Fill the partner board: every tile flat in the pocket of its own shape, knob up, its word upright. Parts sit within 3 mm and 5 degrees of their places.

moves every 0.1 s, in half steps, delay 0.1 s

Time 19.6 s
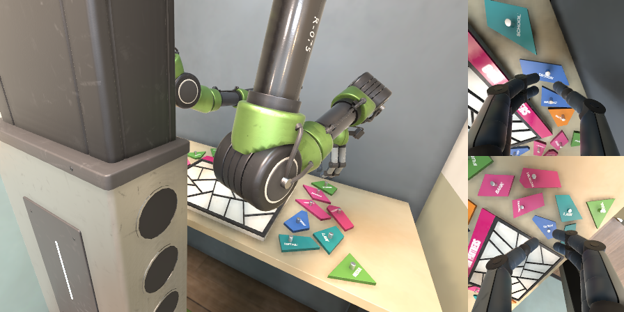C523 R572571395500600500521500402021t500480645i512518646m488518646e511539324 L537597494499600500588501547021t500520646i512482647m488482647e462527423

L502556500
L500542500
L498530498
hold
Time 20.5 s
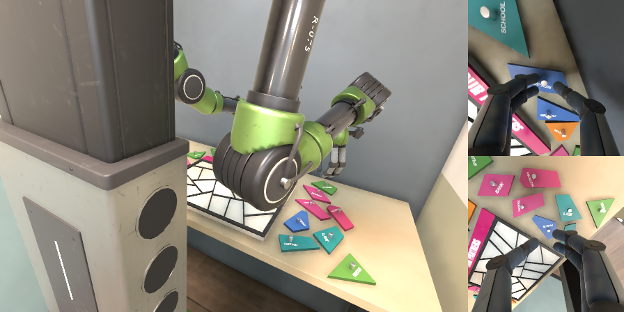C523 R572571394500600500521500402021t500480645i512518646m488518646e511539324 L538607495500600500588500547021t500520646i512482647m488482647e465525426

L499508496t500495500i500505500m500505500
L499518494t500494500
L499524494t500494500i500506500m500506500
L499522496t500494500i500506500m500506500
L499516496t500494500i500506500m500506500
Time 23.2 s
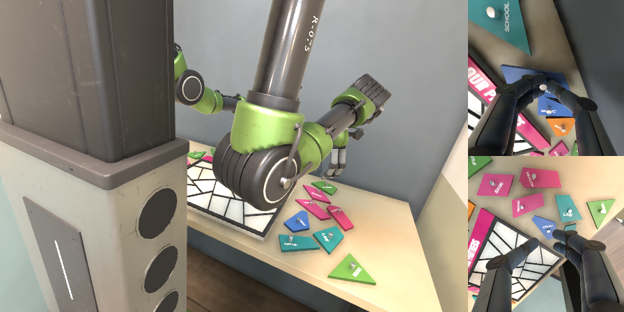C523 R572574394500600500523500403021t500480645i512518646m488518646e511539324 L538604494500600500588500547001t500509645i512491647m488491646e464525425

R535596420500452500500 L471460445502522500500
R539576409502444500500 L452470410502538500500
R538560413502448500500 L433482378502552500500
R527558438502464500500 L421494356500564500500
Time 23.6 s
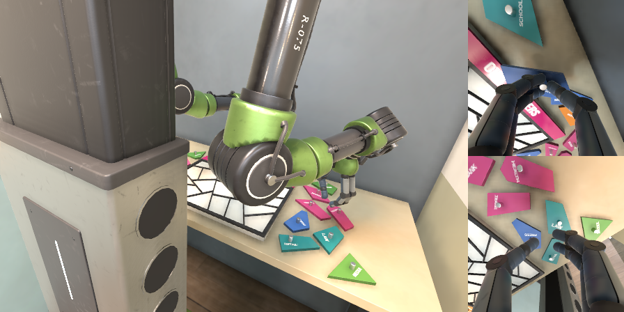C523 R578589382500600500546500411021t500480645i512518646m488518646e509538326 L533598485500600501594500535001t500509645i512491647m488491646e458531418

R515566464500480500500 L417498345500570500500
R505570485 L417500345500572500500
R499568496498496498500 L420502353500570500500
R498554498 L433506377500560498500
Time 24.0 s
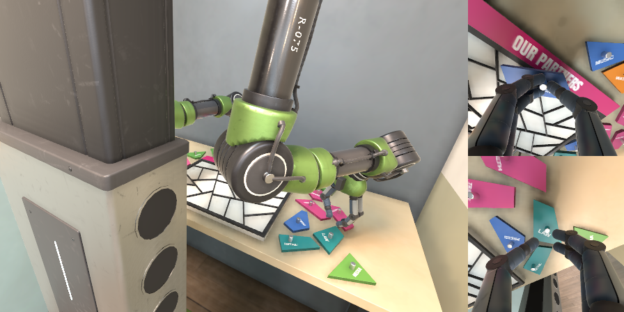C523 R580599376499600501556501417021t500480645i512518646m488518646e510539330 L520598461500600502600500498001t500509645i512491647m488491646e442539401

R498538498 L449510404498546498500
R500522498 L468514439498530500500
L482516469
L491514487
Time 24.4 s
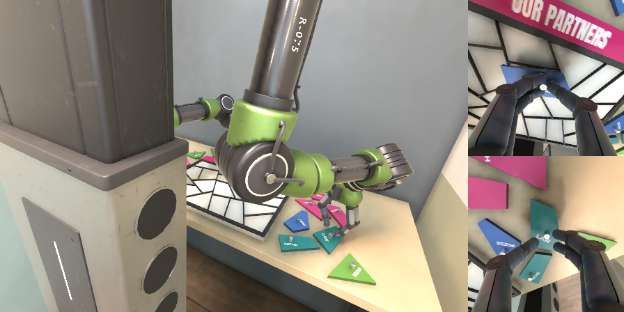C523 R580606376500600500557500418021t500480645i512518646m488518646e511539330 L512600446501600502596499473001t500509645i512491647m488491646e432540391

L497512494
L498510498
hold
hold
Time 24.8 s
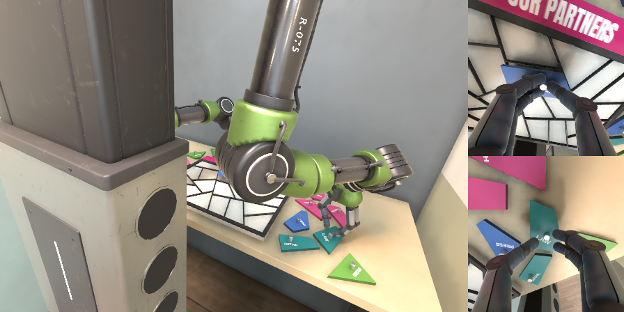C523 R580606376500600500557500418021t500480645i512518646m488518646e511539330 L512602445501600501596499472001t500509645i512491647m488491646e431541390

hold
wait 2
R496510501t500504500i500497500m500497500 L498506498500500498500
R496522501t500505500i500496500m500496500 L497512496
R496528499 L497518496498500498500
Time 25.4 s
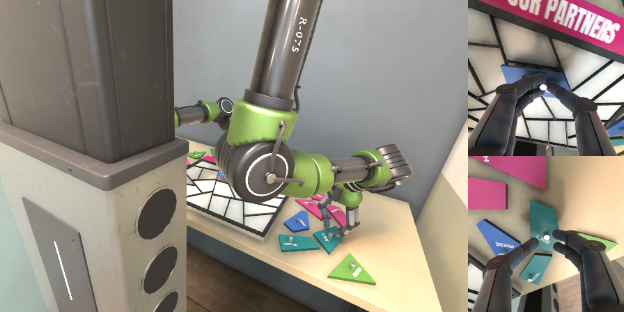C523 R580606376500600500557500418020t500481645i512518646m488518646e511539330 L512602445501600501596499472001t500509645i512491647m488491646e431541390

R496526499t500505500i500496500m500496500 L497518496
R498518498t500505500i500496500m500496500 L498516498
R500512500t500505500i500496500m500496500 L498514498
Rt500505500i500496500m500496500 L500510500
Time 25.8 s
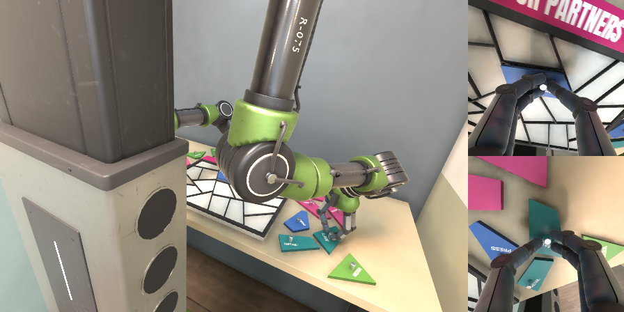C523 R580611376500600500557500418009t500487645i512513646m488513646e511539330 L511605445502600500596498472001t500509645i512491647m488491646e431541390

Rt500505500i500496500m500496500 L500508500
Rt500503500i500496500m500496500 L498506500
Rt500499500i500495500m500495500 L496504499
Ri500495500m500495500 L497502496
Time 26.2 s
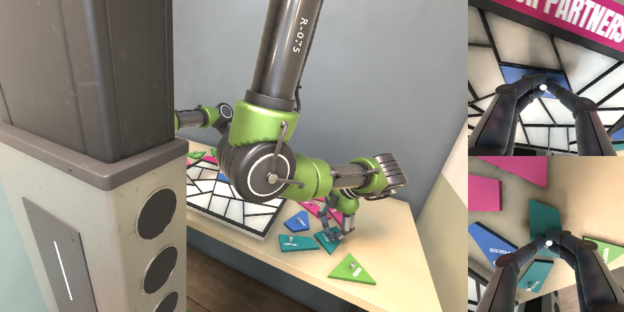C523 R580611376500600500557500418002t500491646i512510647m488510647e511539330 L512607445502600500596498472001t500509645i512491647m488491646e432540391

R498500498t500502499i500499499m500499499 L499502496
Rt500506499i500499499m500498499 L501502496
R498498498 L502502498
R498490498t500505498m500498499 L500502498
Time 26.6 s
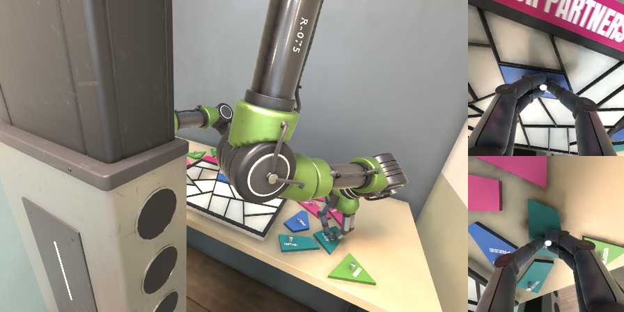C523 R580611376500600500557500418001t500490646i512508647m488509647e511539330 L512607445502600500596498472001t500509645i512491647m488491646e431540391

R500478498
R500464498 L498502498
R500456498
R498464498
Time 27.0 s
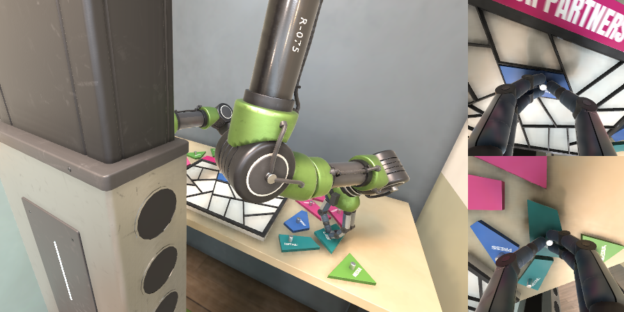C523 R580609376500600500557500418000t500492645i512509647m488510647e511539330 L512607445502600500596498472001t500509645i512491647m488491646e432541391

hold
hold
hold
R500498500
